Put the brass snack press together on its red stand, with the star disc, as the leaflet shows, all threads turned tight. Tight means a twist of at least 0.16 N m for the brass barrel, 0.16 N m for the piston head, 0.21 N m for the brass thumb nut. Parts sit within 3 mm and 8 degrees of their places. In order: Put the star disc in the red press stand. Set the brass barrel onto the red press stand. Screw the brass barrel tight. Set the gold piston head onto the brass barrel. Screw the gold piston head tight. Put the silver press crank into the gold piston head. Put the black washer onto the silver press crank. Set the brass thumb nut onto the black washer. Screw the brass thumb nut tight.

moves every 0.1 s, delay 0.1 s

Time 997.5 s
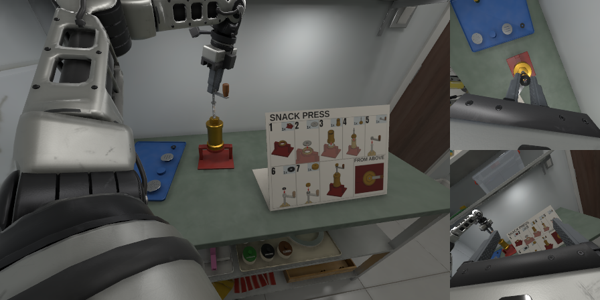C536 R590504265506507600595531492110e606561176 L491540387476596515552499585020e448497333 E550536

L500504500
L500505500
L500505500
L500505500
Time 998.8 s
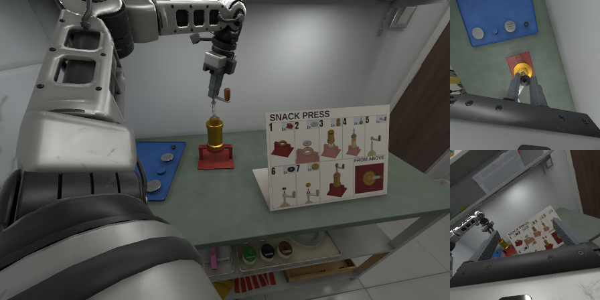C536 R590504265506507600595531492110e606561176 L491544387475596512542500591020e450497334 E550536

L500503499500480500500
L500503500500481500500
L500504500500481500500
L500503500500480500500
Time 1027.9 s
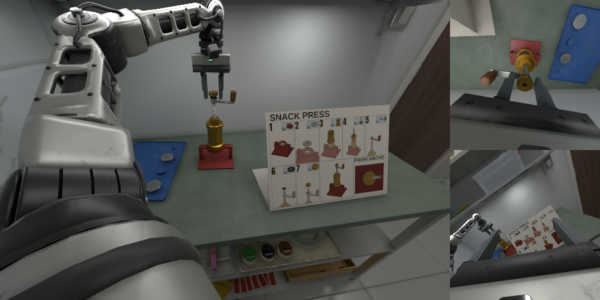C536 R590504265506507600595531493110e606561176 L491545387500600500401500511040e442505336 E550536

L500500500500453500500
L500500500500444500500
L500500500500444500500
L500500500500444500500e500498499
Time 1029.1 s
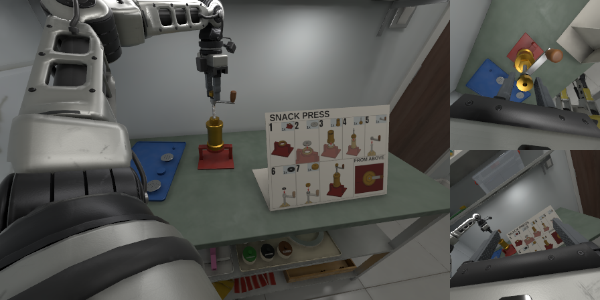C536 R590504265506507600595531492110e606561176 L491546387500600500560500420040e443499333 E550536

L501499500500444500500
L500500500500443500500
L500500500500443500500e502494497
L500500500500444500500
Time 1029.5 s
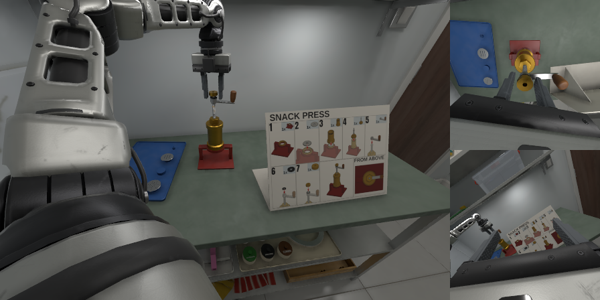C536 R590504265506507600595531492110e606561176 L491546387500600500600500491040e444496332 E550536

L500500500500444500500
L500500500500443500500
L500500500500443500500
L500500500500444500500
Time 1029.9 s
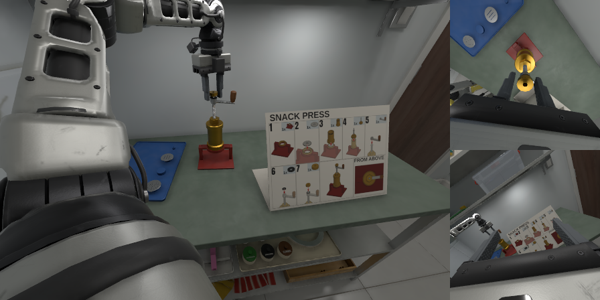C536 R590504265506507600595530492110e606561176 L491546387500600500573500568040e446493330 E550536

L500500500500444500500e505493496
L500500500500444500500
L500500500500447500500
L500500500500466500500
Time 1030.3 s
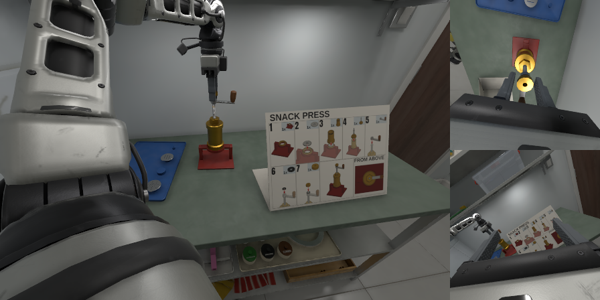C536 R590504265506507600595530492110e606561176 L491546387500600500500500600040e449489328 E550536

hold
hold
hold
L500500500500500500482
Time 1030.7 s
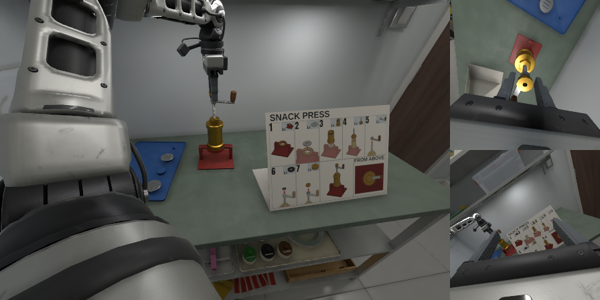C536 R590504265506507600595530492110e606561176 L491546387500600500480500598040e450487327 E550536

hold
hold
hold
L500500500500513500493
L500500500500535500504
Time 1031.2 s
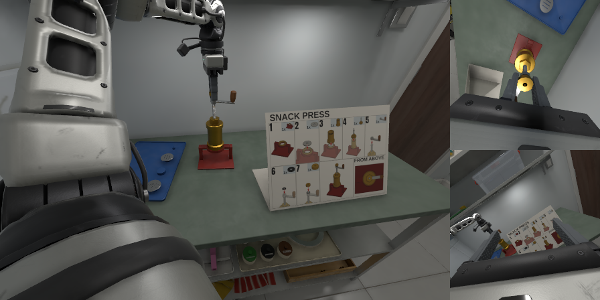C536 R590504265506507600595531492110e606561176 L491546387500600500480500598027e450487327 E550536

L500500500500550500500
L500500500500555500500
L500500500500557500500
L500500500500557500500
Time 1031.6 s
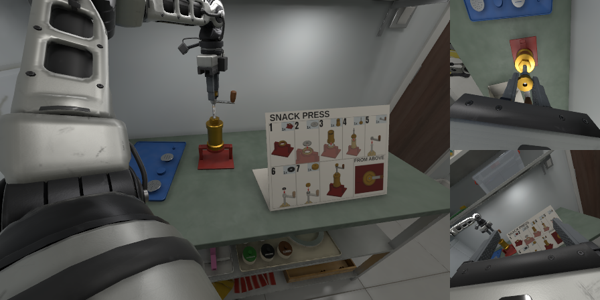C536 R590504265506507600595531493110e606561176 L491546387500600500542500591027e448490329 E550536

L500500500500556500500
L500500500500556500500e494511505
L500500500500557500500
L500500500500557500500
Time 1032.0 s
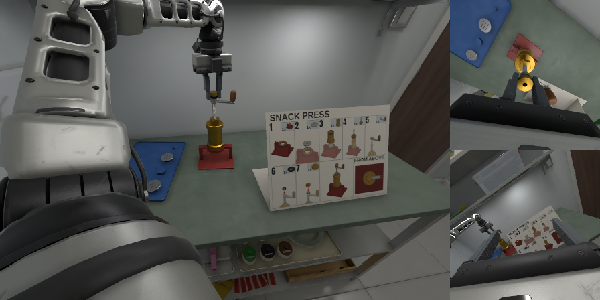C536 R590504265506507600595530493110e606561176 L491546387500600500596500529027e445495331 E550536

L500500500500556501500
L500500500500556500500
L500500500500557500500
L500500500501557500500
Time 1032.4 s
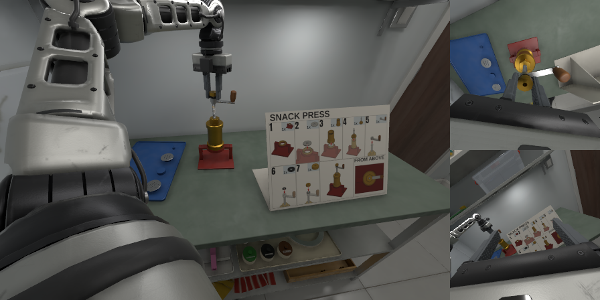C536 R590504265506507600595531492110e606561176 L491546387500600500586500449027e444498333 E550536

L500500500501556500500e497508504
L500500500500556501500
L500500500500557500500
L500500500501557500500
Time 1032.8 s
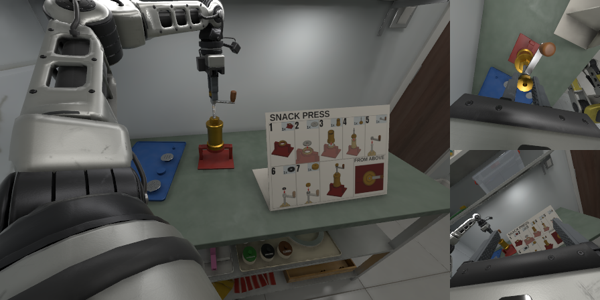C536 R590504265506507600595530492110e606561176 L491546387500600500520500402027e443501334 E550536

L500500500501557500500
L500500500500557500500
L500500500500556500500e498507503
L500500500500556500500
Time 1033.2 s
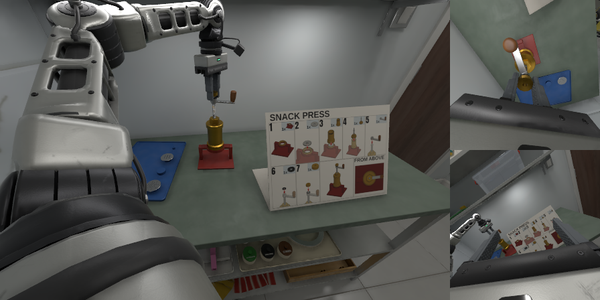C536 R590504265506507600595531492110e606561176 L491546387500600500440500420027e442502335 E550536

L500500500500557500500
L500500500501557500500
L500500500501549500500
L500500500500537500500
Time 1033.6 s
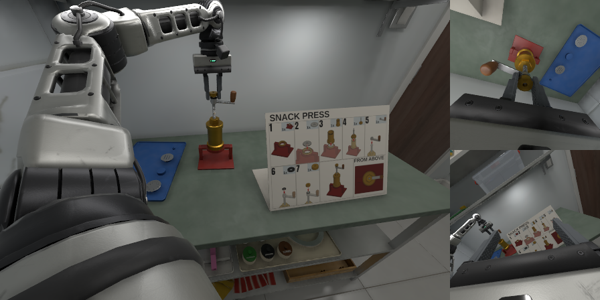C536 R590504265506507600595531493110e606561176 L491546387500600500400500491027e442505336 E550536

L500500500500523500513
L500500500500510500500
hold
hold
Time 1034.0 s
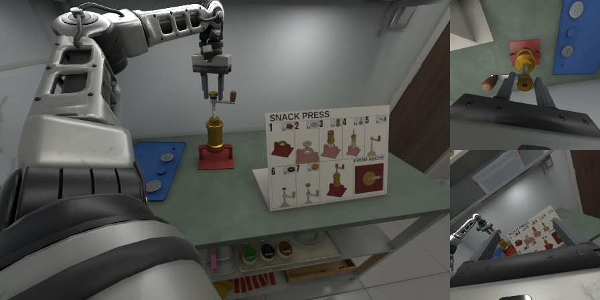C536 R590504265506507600595531492110e606561176 L491546387500600500404500528040e442505336 E550536

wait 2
L500500500500477500500
L500500500500453500500e500500500
L500500499500444500500
L500500500500444500500
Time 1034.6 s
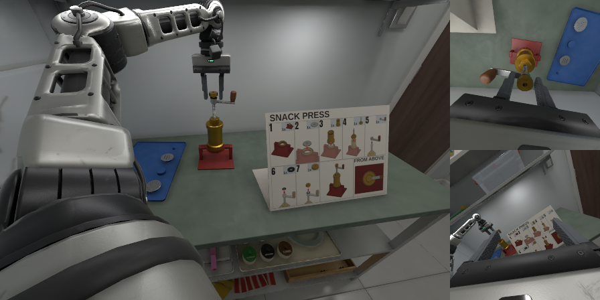C536 R590504265506507600595531492110e606561176 L491546387500600500400500495040e442505336 E550536

L500500500500444500500
L500500500500443500500
L500500500500443500500
L500500500500444500500e500498498
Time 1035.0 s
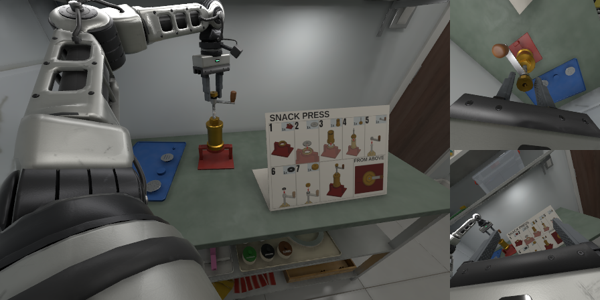C536 R590504265506507600595531492110e606561176 L491546387500600500437500423040e442503335 E550536

L500500500500444500500
L500500500500443500500
L500499500501443500500
L500500500501444500500
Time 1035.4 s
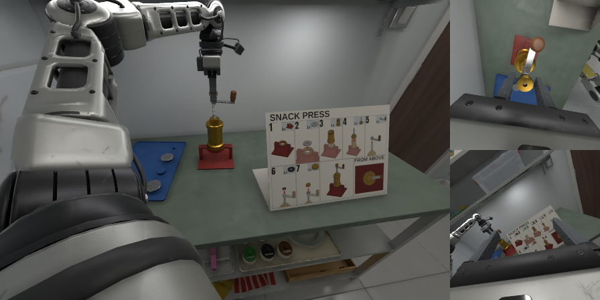C536 R590504265506507600595530492110e606561176 L491546387500600500515500401040e443501334 E550536

L500500500500444499500e500496498
L500500500500443499500
L500500500500443500500
L500500500500444500500
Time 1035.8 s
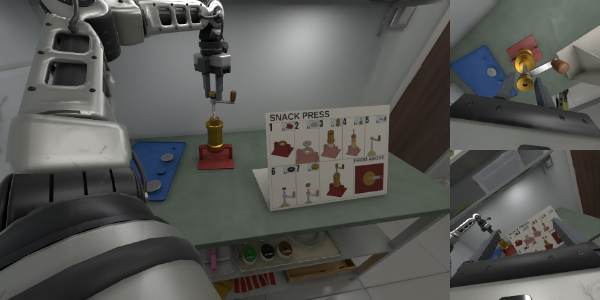C536 R590504265506507600595531493110e606561176 L491546387500600500583500445040e443498333 E550536

L500500500500444500500
L500500500500444500500e503495497
L500499500500443500500
L500500500500443500500
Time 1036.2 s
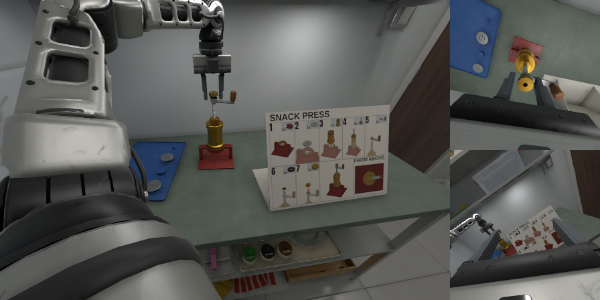C536 R590504265506507600595530492110e606561176 L491546387500600500597500524040e445495331 E550536

L500500500500444500500
L500500500500444500500
L500500500500444500500
L500500500500446500500e505492496
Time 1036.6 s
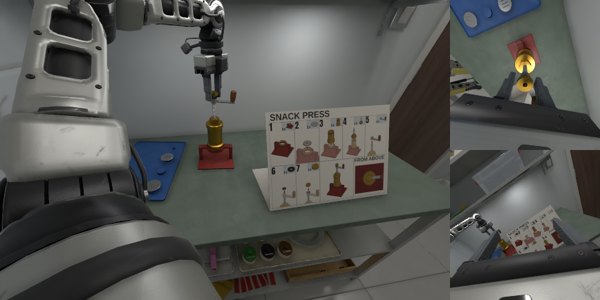C536 R590504265506507600595531492110e606561176 L491546387500600500547500588040e447491329 E550536

L500500500500457500500
L500500500500471500500
L500500500500486500500
hold
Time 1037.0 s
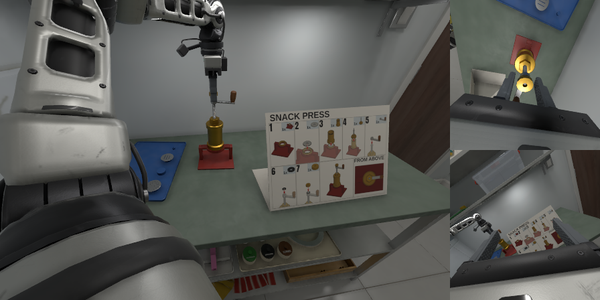C536 R590504265506507600595531493110e606561176 L491546387500600500485500599040e450488328 E550536

L500500500500499500500
L500500500500500500481
hold
hold
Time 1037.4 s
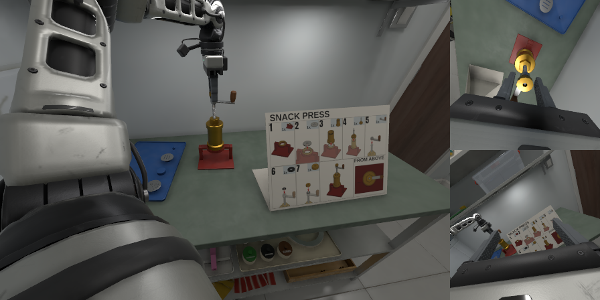C536 R590504265506507600595531492110e606561176 L491546387500600500481500598032e450488328 E550536

hold
L500500500500504500500
L500500500500523500500
L500500500500544500490
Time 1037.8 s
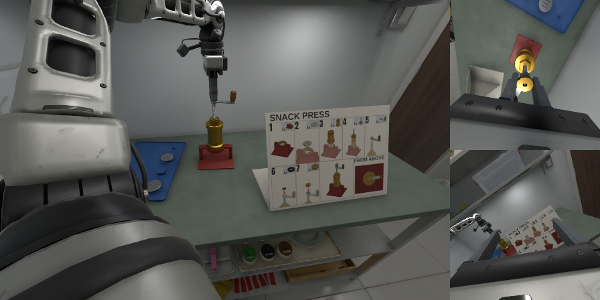C536 R590504265506507600595531492110e606561176 L491546387500600500483500599029e450488328 E550536

L500500500500554500500
L500500500500556500500
L500500500500557500500
L500500500500557500500
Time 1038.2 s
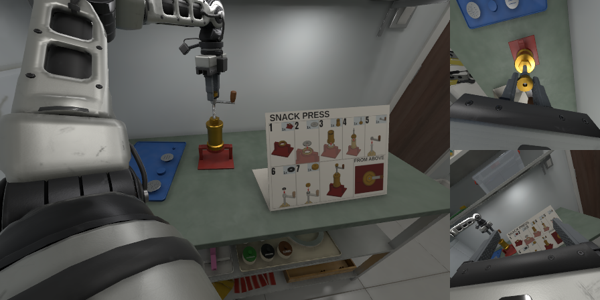C536 R590504265506507600595531492110e606561176 L491546387500600500553500585029e447492330 E550536

L500500500500556500500e494511505
L500500500500556500500
L500500500500557500500
L500500500500557500500
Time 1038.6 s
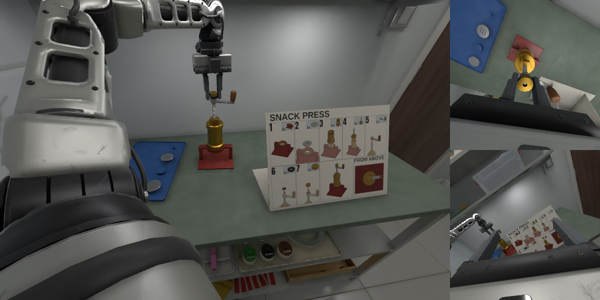C536 R590504265506507600595530492110e606561176 L491546387500600500598500518029e445496332 E550536

L500500500500556500500
L500500500500556500500
L500500500500557500500
L500500500501557500500
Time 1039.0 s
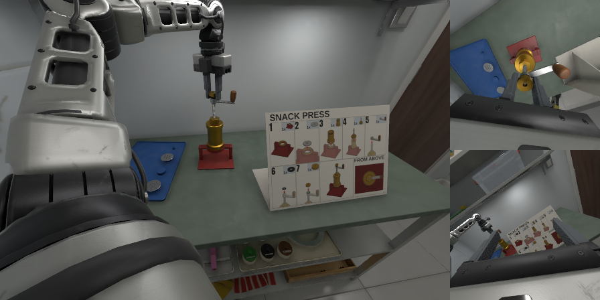C536 R590504265506507600595531492110e606561176 L491546387500600500579500439029e444498333 E550536

L500500500501557500500e497509504
L500500500500556501500
L500500500500556500500
L500500500501557500500
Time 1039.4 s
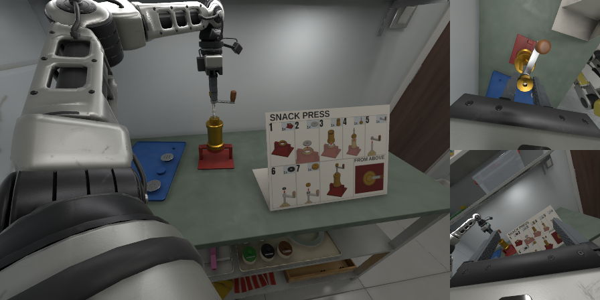C536 R590504265506507600595530492110e606561176 L491546387500600500508500400029e443501334 E550536

L500500500501557500500
L500500500500556500500
L500500500500556500500
L500500500500557500500e498507503
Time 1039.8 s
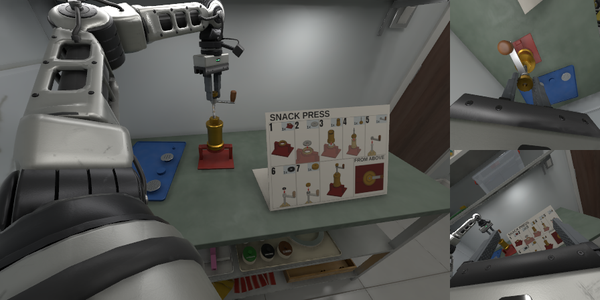C536 R590504265506507600595531492110e606561176 L491546387500600500431500427029e442503335 E550536

L500500500500557500500
L500500500500554500500
L500500500500542500500
L500500500500528500511
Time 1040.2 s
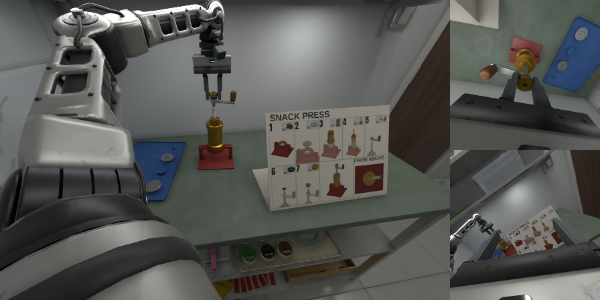C536 R590504265506507600595531493110e606561176 L491546387500600500400500501029e442505336 E550536

L500500500500514500500
hold
hold
hold
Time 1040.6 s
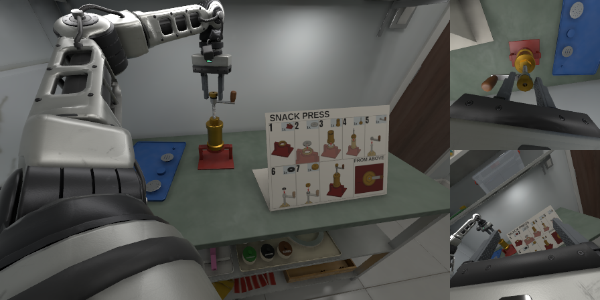C536 R590504265506507600595531492110e606561176 L491546387500600500404500527040e442505336 E550536

hold
L500500500500477500500
L500500500500454500500
L500500500500444500500e500499499
L500500500500444500500
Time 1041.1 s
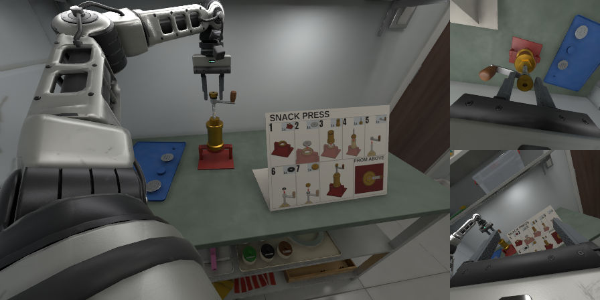C536 R590504265506507600595530492110e606561176 L491546387500600500401500484040e442505336 E550536

L500500500500444500500
L500499500501443500500
L500500500500443500500
L500500500500444499500
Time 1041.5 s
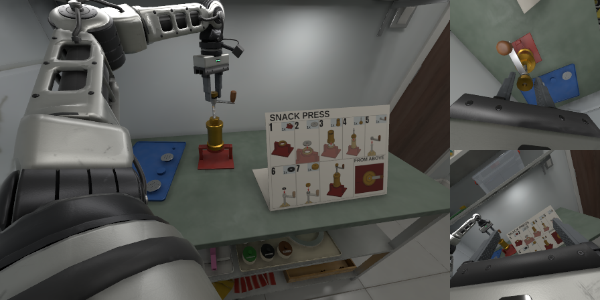C536 R590504265506507600595531492110e606561176 L491546387500600501446500416040e442503335 E550536

L500500500500444500500e500498499
L500500500500443500500
L500500500500443500500
L500500500500444500500
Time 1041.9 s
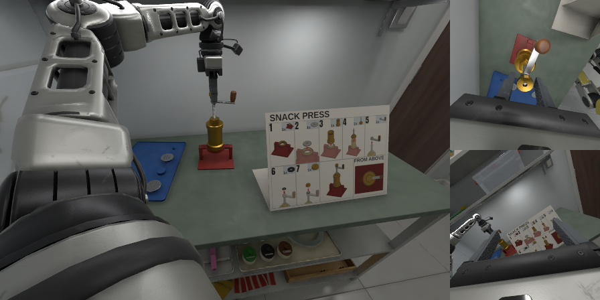C536 R590504265506507600595531493110e606561176 L491546387500600500526500404040e443501334 E550536

L500500500500444500500
L500500500500443500500
L500499500501443500500e501495497
L500500500501444500500
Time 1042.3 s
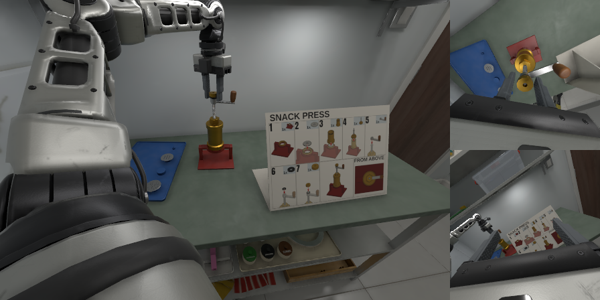C536 R590504265506507600595531492110e606561176 L491546387500600500589500455040e444498333 E550536

L500500500500444500500
L500500500500444499500
L500500500500443499500
L500500500500443500500
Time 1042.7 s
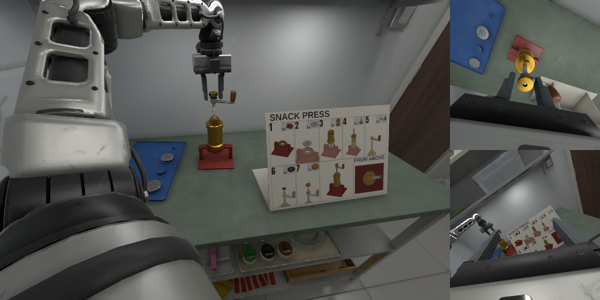C536 R590504265506507600595531492110e606561176 L491546387500600501594499535040e445495331 E550536

L500500500500444500500e505493497
L500500500500444500500
L500500499499443500500
L500499500500446500500
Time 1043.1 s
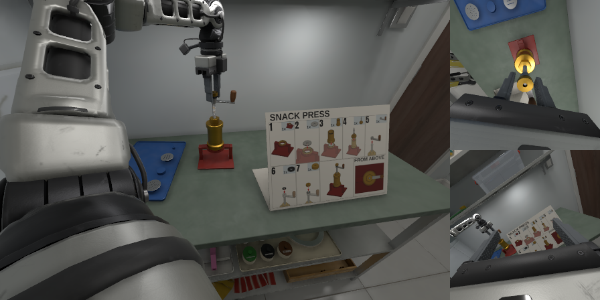C536 R590504265506507600595530492110e606561176 L491546387500600500536500593040e447492330 E550536

L500500500500459500500
L500500500500474500500
L500500500500487500500
hold
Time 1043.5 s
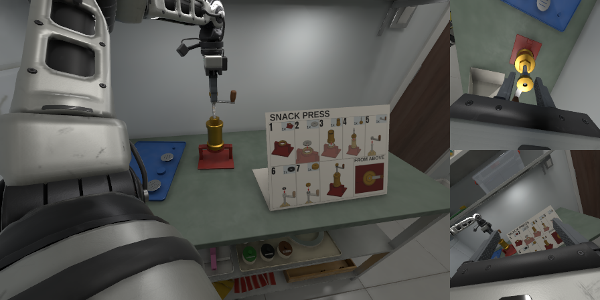C536 R590504265506507600595531492110e606561176 L491546387500600500484499599040e449488328 E550536

L500500500
L500500500500500500482
hold
hold
